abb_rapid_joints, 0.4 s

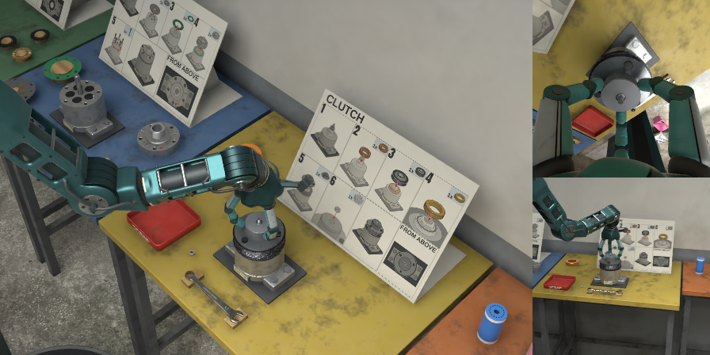R joints 1 26 77 31 -78 128, 569 43 968, 0 0 -100, -64 -77 0, 57, tips 0 -37 151, 31 18 151, -31 18 151. Torso joints 830. Camera 443 -976 2177, 10 69 -72, 99 -14 0
MoveAbsJ [1.4,26.2,76.9,31.1,-77.6,128.2], vmax, fine, tool0;
g_MoveTo 56.5;
Set_thumb [0.0,-37.4,151.2];
Set_index [31.1,18.0,151.1];
Set_middle [-31.5,18.2,151.2];
Set_torso [830.0];

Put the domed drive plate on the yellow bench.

MoveAbsJ [1.5,25.9,76.8,31.2,-77.3,128.0], vmax, fine, tool0;
g_MoveTo 69.5;
Set_thumb [0.0,-43.4,153.2];
Set_index [38.0,21.6,153.0];
Set_middle [-37.3,21.8,153.1];
